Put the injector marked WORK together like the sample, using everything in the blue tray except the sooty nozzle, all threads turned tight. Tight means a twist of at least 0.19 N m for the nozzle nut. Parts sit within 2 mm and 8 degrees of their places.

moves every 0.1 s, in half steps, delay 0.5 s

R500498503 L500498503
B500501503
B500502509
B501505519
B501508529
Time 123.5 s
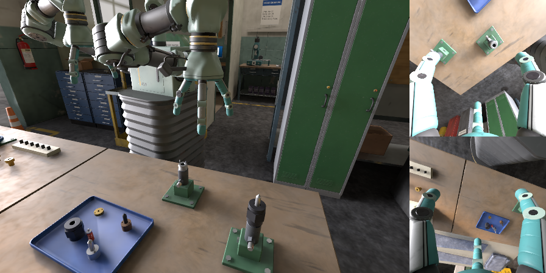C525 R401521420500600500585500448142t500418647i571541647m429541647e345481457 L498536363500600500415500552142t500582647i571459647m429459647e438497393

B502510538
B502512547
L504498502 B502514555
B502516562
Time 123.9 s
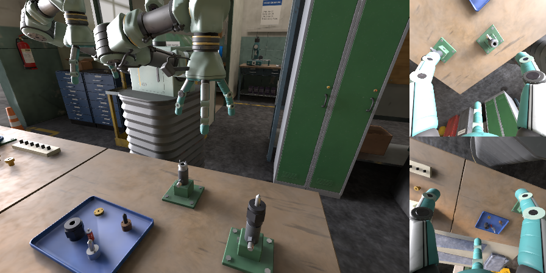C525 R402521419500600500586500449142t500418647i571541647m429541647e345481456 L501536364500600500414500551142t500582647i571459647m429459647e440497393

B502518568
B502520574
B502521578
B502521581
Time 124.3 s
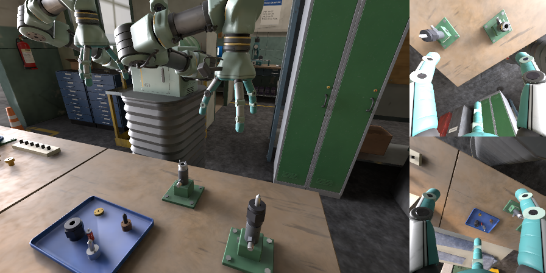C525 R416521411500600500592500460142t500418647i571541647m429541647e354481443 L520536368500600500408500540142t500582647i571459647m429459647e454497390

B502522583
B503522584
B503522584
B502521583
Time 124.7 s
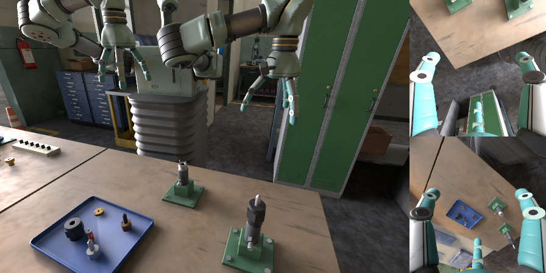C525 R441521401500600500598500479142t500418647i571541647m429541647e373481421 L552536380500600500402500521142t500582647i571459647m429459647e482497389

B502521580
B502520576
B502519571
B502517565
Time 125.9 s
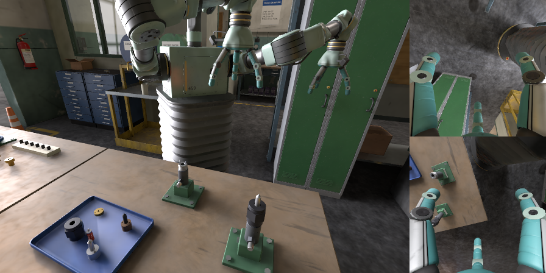C525 R525521407500600500591500542142t500418647i571541647m429541647e460481381 L627536456500600500409500458142t500582647i571459647m429459647e566497422

hold
hold
hold
hold
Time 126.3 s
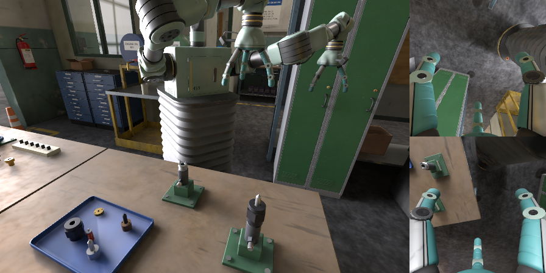C525 R533521410500600500588500547142t500418647i571541647m429541647e472481380 L631537466500600500412500452142t500582647i571459647m429459647e574497429

hold
hold
hold
hold
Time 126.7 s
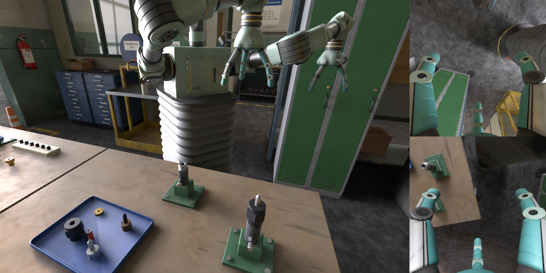C525 R532521410500600500588500547142t500418647i571541647m429541647e472481381 L631536466500600500412500453142t500582647i571459647m429459647e574497429

hold
hold
hold
hold
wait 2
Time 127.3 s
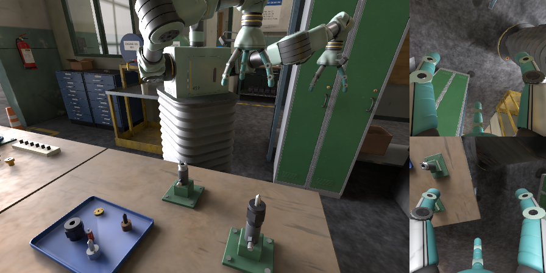C525 R533521410500600500588500547142t500418647i571541647m429541647e472481381 L631536466500600500412500453142t500582647i571459647m429459647e575497429

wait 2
R479508489t500506500i495497500m505497500
R460520474t500512500i490494500m510494500
R429538448500498500500i490494500m510494500
R404554428t500509499i491495499m509495499
R383564414500496500500t500506500i491495500m509495500
R373570409500494500500t500505500i490495500m510495500
R373572409500494500500t500506500i490494500m510494500
R373572409500494500500t500507500i490494500m510494500
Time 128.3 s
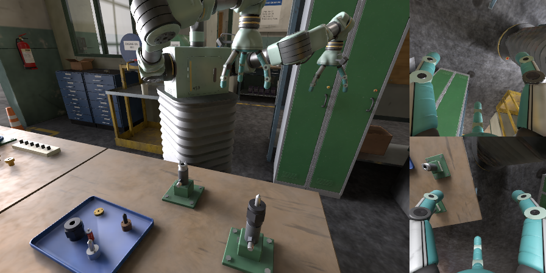C525 R530523408500600500588500547131t500427647i564537647m436537647e470482379 L631536466500600500412500453142t500582647i571459647m429459647e575497429

R376572409500492500500t500508500i490494500m510494500
R376572409499492501500t500508500i490494500m510494500
R376574409499490501500t500508500i490494496m510494496
R376574409499490501500t500508500i490494492m510494492
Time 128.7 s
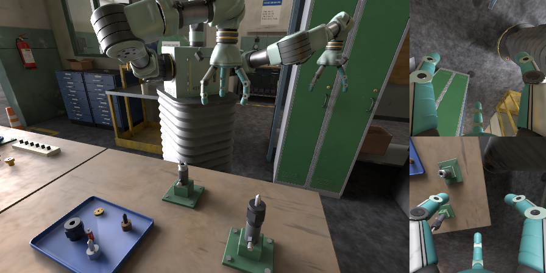C525 R511534393500600500587500550109t500435647i553531647m447531647e450490373 L631536466500600500412500453142t500582647i571459647m429459647e575497429

R376576409499490501500t500509500i489494488m511494488
R378576408499492501500t500510498i490494489m510494489
R379576409499492501500t500512493i490494493m510494493
R379576409499492501500t500512489i491495497m509495497
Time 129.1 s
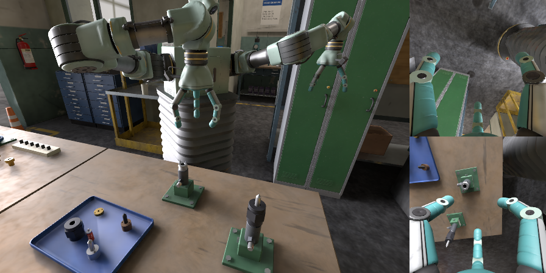C525 R491546378500600501585499553084t500444647i541524647m459524647e425499372 L631536466500600500412500453142t500582647i571459647m429459647e575497429

R380578411500492500500t500512488i495497499m505497499
R380580411499492501500t500511492i495497500m505497500
R382584412499492501500t500508496
R383584414497494500500t500506499
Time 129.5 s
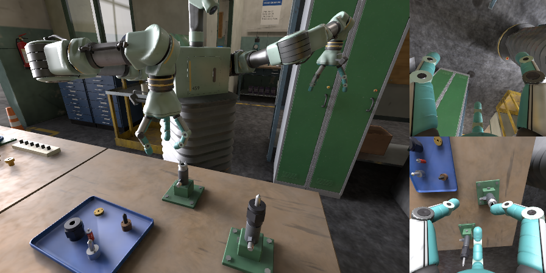C525 R471559362500600501582499558056t500456646i528516634m472516634e405507378 L630536466500600500412500453142t500582647i571459647m429459647e575497429

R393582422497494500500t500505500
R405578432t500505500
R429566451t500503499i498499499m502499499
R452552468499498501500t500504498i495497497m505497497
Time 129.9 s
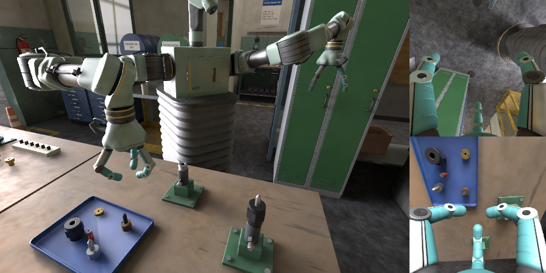C525 R451573347500600501579499562035t500471633i520512633m480512633e393513384 L630536466500600500412500453142t500582647i571459647m429459647e575497429

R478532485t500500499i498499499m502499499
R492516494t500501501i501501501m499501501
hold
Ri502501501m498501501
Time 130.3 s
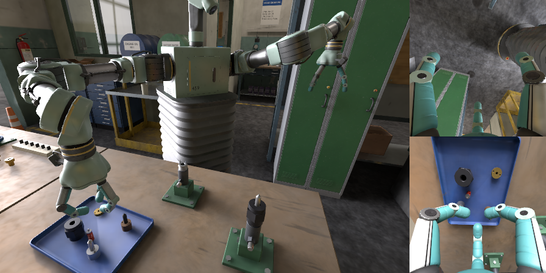C525 R434587333500600501577499564028t500477633i519511633m481511633e388519387 L630536465500600500412500453142t500582647i571459647m429459647e575497429

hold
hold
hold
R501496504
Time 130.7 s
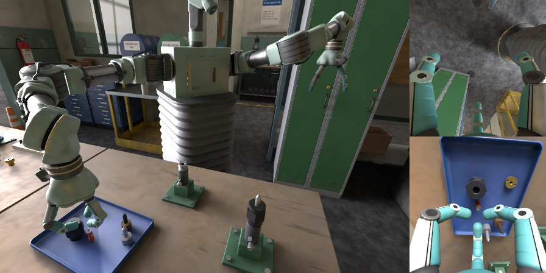C525 R430593330500600500576500565024t500479632i517510632m483510632e389521387 L631536465500600500412500453142t500582647i571459647m429459647e575497429

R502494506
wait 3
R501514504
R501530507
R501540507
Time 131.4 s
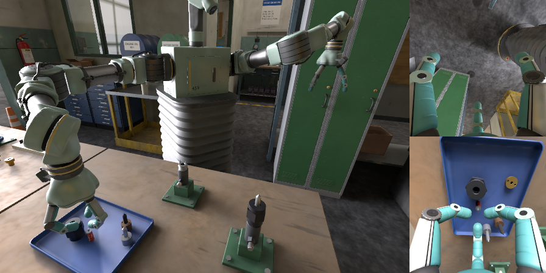C525 R430593330500600500576500565026t500479633i518510633m482510633e389521387 L630536465500600500412500453142t500582647i571459647m429459647e575497429

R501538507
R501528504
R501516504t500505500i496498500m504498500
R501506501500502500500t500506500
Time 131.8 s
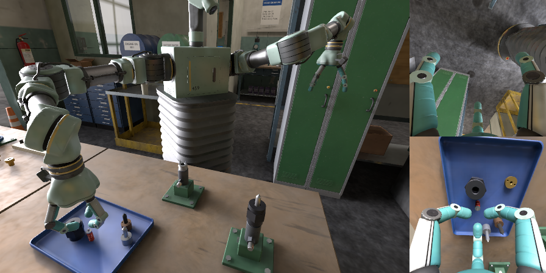C525 R430594330500600500576500565026t500479633i518510633m482510633e389521387 L630536466500600500412500453142t500582647i571459647m429459647e575497429

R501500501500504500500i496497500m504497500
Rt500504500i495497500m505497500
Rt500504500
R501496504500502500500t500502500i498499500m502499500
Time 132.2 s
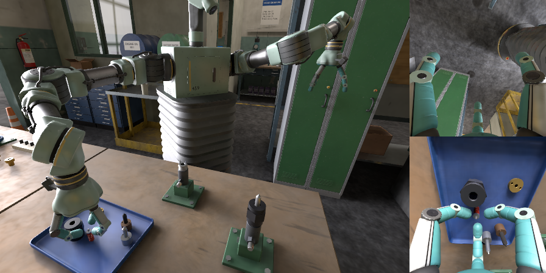C525 R430600331500600500576500565026t500479633i518510633m482510633e389524387 L630536465500600500412500453142t500582647i571459647m429459647e575497429

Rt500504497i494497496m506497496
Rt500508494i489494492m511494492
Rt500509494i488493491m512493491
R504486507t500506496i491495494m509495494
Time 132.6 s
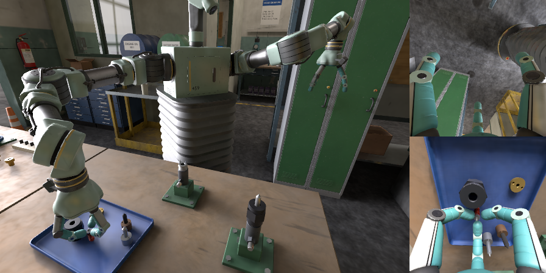C525 R430601331500600500577500563013t500486633i513507633m487507633e390525386 L630536466500600500412500453142t500582647i571459647m429459647e575497429

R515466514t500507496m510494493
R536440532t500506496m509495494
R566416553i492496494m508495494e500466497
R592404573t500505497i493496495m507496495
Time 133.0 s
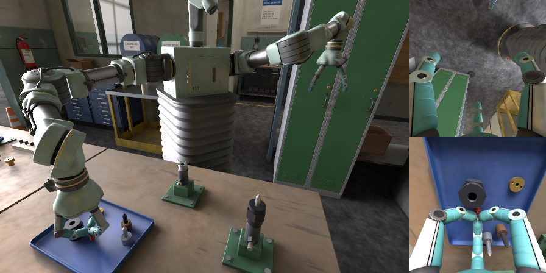C525 R430601331500600500578500563007t500489631i510506631m490506631e389525386 L630536466500600500412500453142t500582647i571459647m429459647e575497429

R610400587t500504497i494497496
R619404595m506497496
R622410598i495497496m505497496
R625418601t500503498i495497497
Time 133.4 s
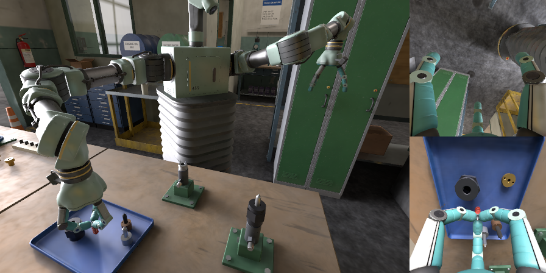C525 R433595333500600501578500563006t500489632i510505632m490505632e389523387 L630536465500600500412500453142t500582647i571459647m429459647e575497429

R626422602
R625434601m505497497e585470454
R621446596i496498497
R601468584
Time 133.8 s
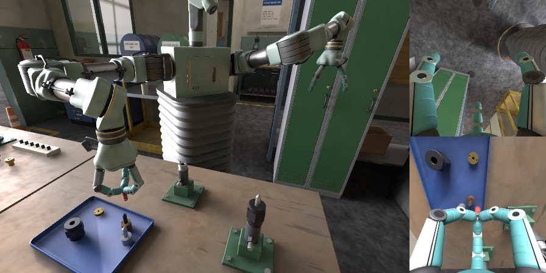C525 R451580347500600500578500563006t500489632i510505632m490505632e390517385 L631536466500600500412500453142t500582647i571459647m429459647e575497429

R576490564m504498497
R546506539
R521510521
R508506509
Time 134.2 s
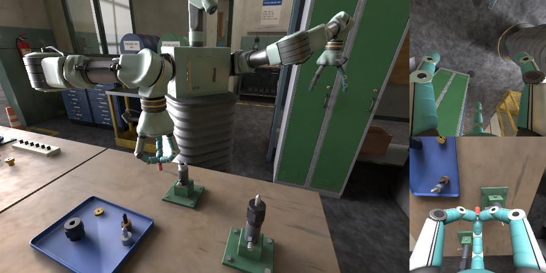C525 R471568363500600500578500563006t500489632i510505632m490505632e401513379 L630536465500600500412500453142t500582647i571459647m429459647e575497429

hold
R500500503
hold
hold
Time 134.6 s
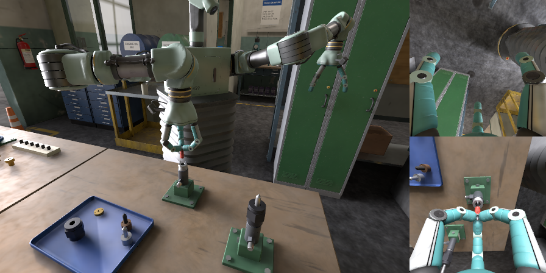C525 R483566373499600500578500563006t500489632i510505632m490505632e413511374 L631536466500600500412500453142t500582647i571459647m429459647e575497429

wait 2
R499498501
hold
R499498501
hold
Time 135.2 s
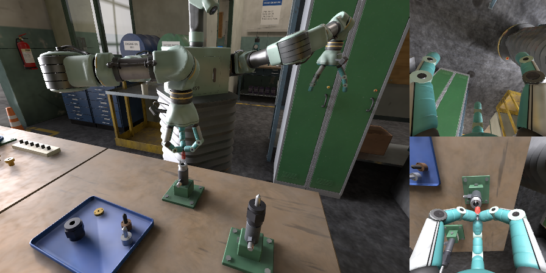C525 R484567374500600501578500563006t500489632i510505632m490505632e414512373 L631536466500600500412500453142t500582647i571459647m429459647e575497429

hold
R499498501
hold
R497498500
R497500500499500501500
R497502500
R497506500
R499508501
R500512503
R500512503
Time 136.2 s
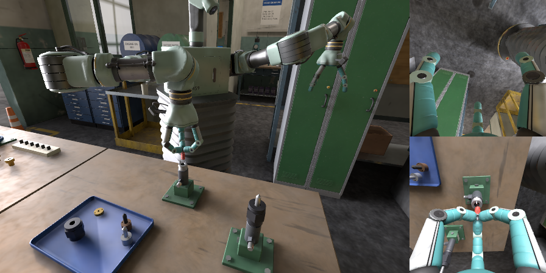C525 R484568373500600501578500563006t500489632i510505632m490505632e413512374 L631536466500600500412500453142t500582647i571459647m429459647e575497429

R500512503
R500512503
R500512503
R500512503
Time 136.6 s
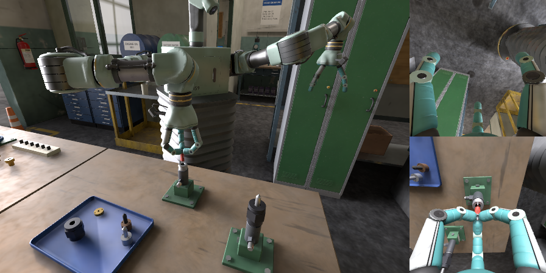C525 R483569373499600500578500563006t500489632i510505632m490505632e413512374 L631536466500600500412500453142t500582647i571459647m429459647e575497429

R500512503
R500512503
R500512503
hold
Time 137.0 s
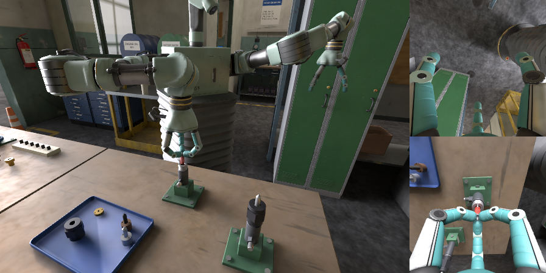C525 R483571373499600500578500563006t500489632i510505632m490505632e413514373 L631536466500600500412500453142t500582647i571459647m429459647e575497429

hold
hold
hold
Rt500502499i498498499m503498498
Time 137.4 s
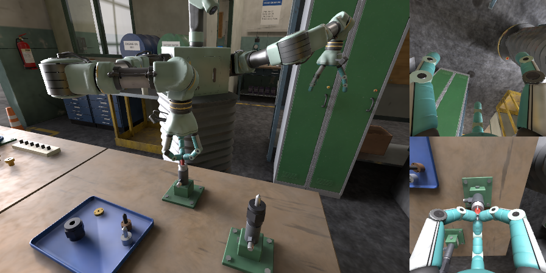C525 R483574373499600500578500563006t500489632i510505632m490505632e413515373 L631536466500600500412500453142t500582647i571459647m429459647e575497429

R501496501t500501500i499499500m501499500
R501494501t500499500i501501500m499500500
Rt500497500i502502500m498501500
R500494503t500496500i503502500m496502500
Rt500491500i508505500m492505500
Rt500492500
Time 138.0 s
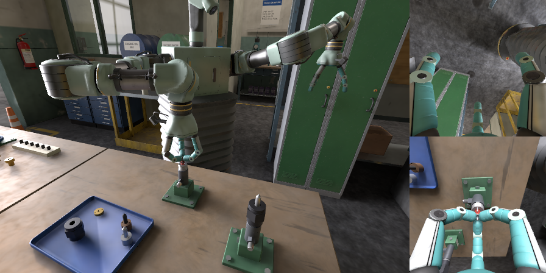C525 R483575373499600500578500563006t500489632i510505632m490505632e413516373 L631536466500600500412500453142t500582647i571459647m429459647e575497429

Rm494504500
hold
Ri502501501
R492494500
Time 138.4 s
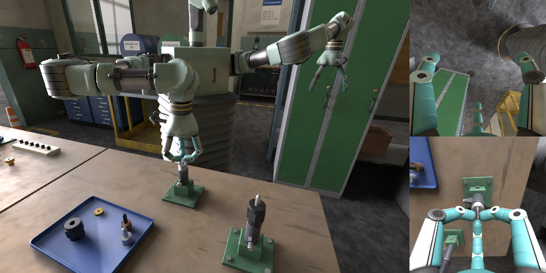C525 R483574373499600500578500563010t500486632i511506632m489506632e413516373 L631536466500600500412500453142t500582647i571459647m429459647e575497429

R473488494t500499500
R443484484
R407488471
R378496459
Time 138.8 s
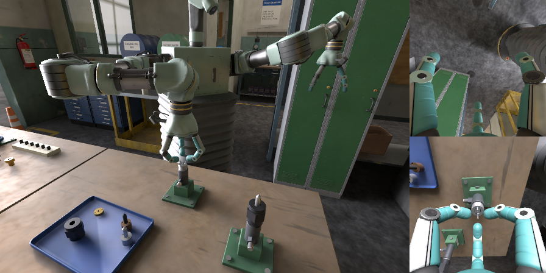C525 R483574373499600500578500563027t500478632i518511632m481511632e413516373 L631536466500600500412500453142t500582647i571459647m429459647e575497429

R360506454
R353514452
R351522450
R354532451
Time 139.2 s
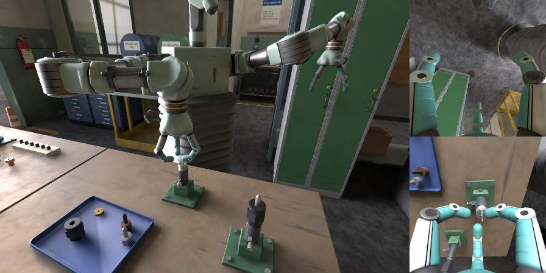C525 R478573371499600500578500563028t500478632i519511633m481511632e410515375 L631536466500600500412500453142t500582647i571459647m429459647e575497429

R357542453500500500500
R369554458
R389564465
R418566474
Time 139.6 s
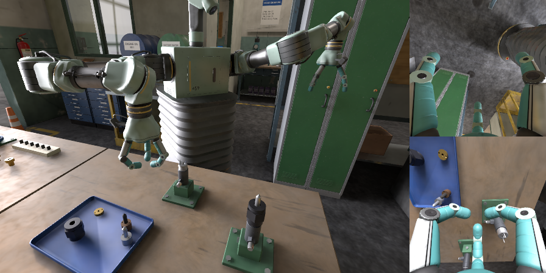C525 R456574363500600500578500563028t500477632i519511633m481511632e392515385 L630536466500600500412500453142t500582647i571459647m429459647e575497429

R450560486
R475544493
R492526500
hold
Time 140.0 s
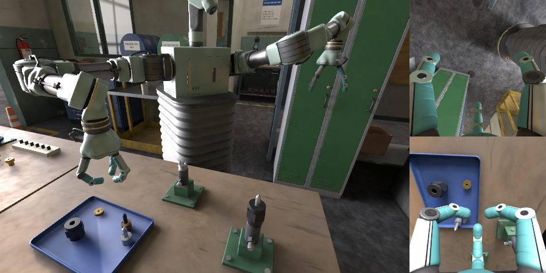C525 R433582355500600501578499563028t500477632i519511633m481511632e378518396 L630536466500600500412500453142t500582647i571459647m429459647e575497429

hold
hold
hold
hold
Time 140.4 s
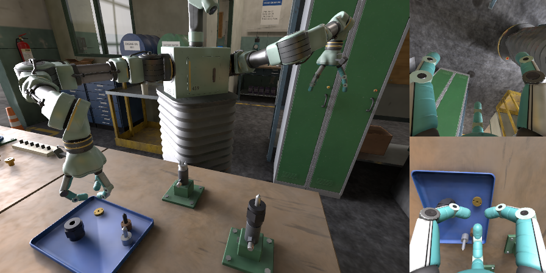C525 R424592352500600501578500563028t500477632i519511633m481511632e374520400 L630536465500600500412500453142t500582647i571459647m429459647e575497429

hold
R503496503
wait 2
R503514500515500502500e523498472
R503534497531500505500
R502552496531500505500
R501560499
R500556503
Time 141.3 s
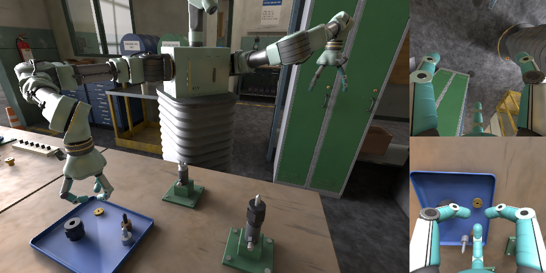C525 R424593352500600500578500563028t500477632i519511633m481511632e374521400 L630536465500600500412500453142t500582647i571459647m429459647e575497429

R500542506
R498526504
R500514503t500504501i496498500m503498501
R501506501500502500500t500505501m504498501
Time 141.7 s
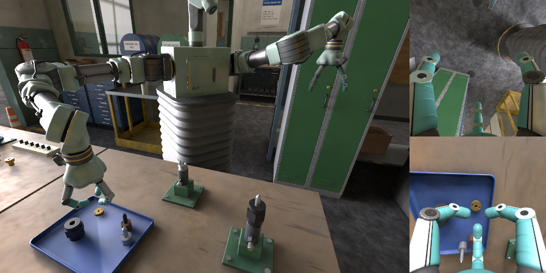C525 R424597351498599512578494562028t500477632i519511633m481511632e379521395 L630536466500600500412500453142t500582647i571459647m429459647e575497429

R503502500500504500500t500505500m504498500
R501498501t500503498i495497497m505497497
hold
Rt500503498i494497497m504498497
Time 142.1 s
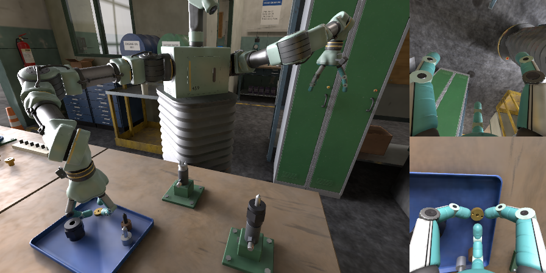C525 R424606352498599516578492562028t500477632i519511633m481511632e381524393 L630536466500600500412500453142t500582647i571459647m429459647e575497429

hold
Ri494497497m504498498
Rt500504498i494496496
R501496501i493496496m505498497
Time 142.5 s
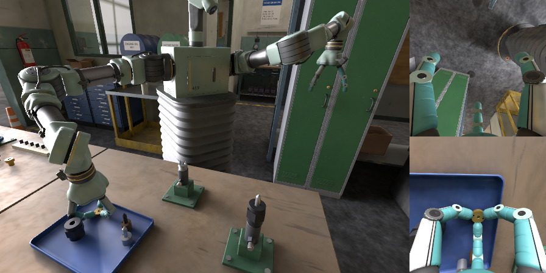C525 R424607351498599516579492561020t500482633i516509633m484509633e382524393 L631536465500600500412500453142t500582647i571459647m429459647e575497429

R500492500
R495490494i494496496m505498498
R490490485t500503498m504498498
R487494482
R491500484t500503499i495497497
R495502491t500501499i498498498m502499499
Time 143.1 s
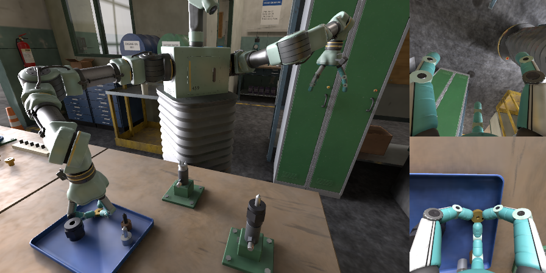C525 R424607351498599516579492561019t500482632i515509632m485508632e382524393 L630536466500600500412500453142t500582647i571459647m429459647e575497429

R497502497t500501500i500500501m501500500
R499502501489500499500t500498500i501501500m498501500
R498504504473500497500t500497500i502502500m497501500
R498506507466500495500t500495500i503502499m495502500
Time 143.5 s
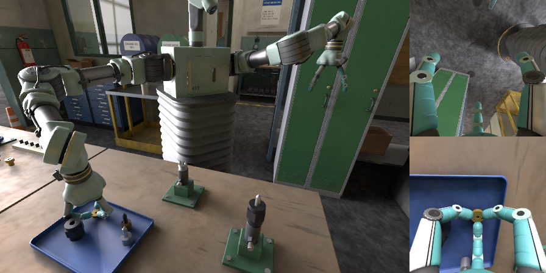C525 R423606349498599516579492561019t500482632i515509632m485509632e382524392 L630536466500600500412500453142t500582647i571459647m429459647e575497429

hold
R501502504487502498500t500502500i498498499m502499500
Rt500508497i491494495m509495496
R504498502499504501500t500514494i484490490m516491491
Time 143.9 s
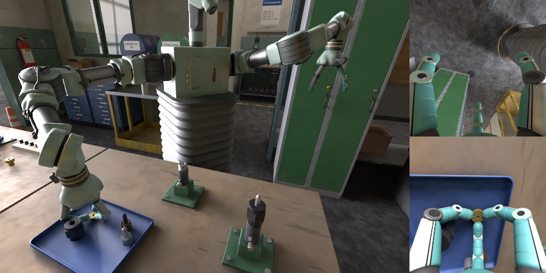C525 R422607348498599515579492561020t500482632i516509633m485509632e382524392 L631536466500600500412500453142t500582647i571459647m429459647e575497429

R503498503t500514491i481490486m518489486
R501496504500502500500t500512493i483491488m516491488
R500496503i485491489m515491489
Rt500510494i486492490m514492490
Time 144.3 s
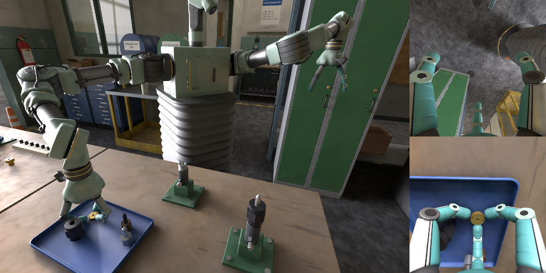C525 R422608348500600500579500561027t500478632i518511632m481511632e377524397 L630536466500600500412500453142t500582647i571459647m429459647e575497429

Ri487492491m513493491
R501494501t500508495i488493492m512493492
R504478504500492500500i489494493m511494493
R511454506500480500500t500508496
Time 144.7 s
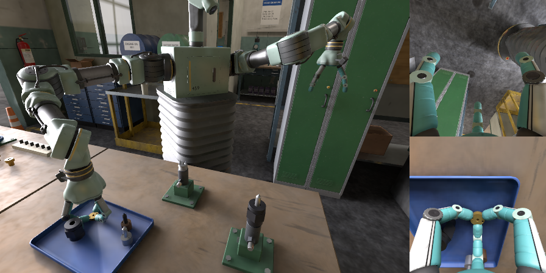C525 R422608348500600500580500560019t500482631i515509631m484509631e377524397 L631536465500600500412500453142t500582647i571459647m429459647e575497429

R529420514500460500500t500507496i490494493m510494494
R551396524500440500500
R579386534500418500500i490494494
R600390543500400500500m510495494
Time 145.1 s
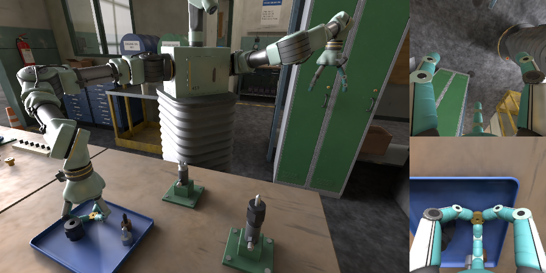C525 R422608348500600500580500560019t500482631i515509631m484509631e377524397 L630536466500600500412500453142t500582647i571459647m429459647e575497429

R615402548500384500500i491495494e545468454 Le499504499
R626412551500372500500m509495494e558464445
R631426554500366500500t500506496e572458439
R635434559500364500500t500506497m509495495e586460434
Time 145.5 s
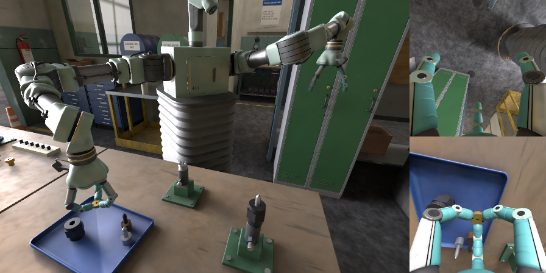C525 R427596350500600500564500577019t500482632i515509631m484509631e377522398 L630536466500600500412500453142t500582647i571459647m429459647e575497429

R640446560500370500500
R640456560500378500500
R631472557500394500500
R617488551500410500500
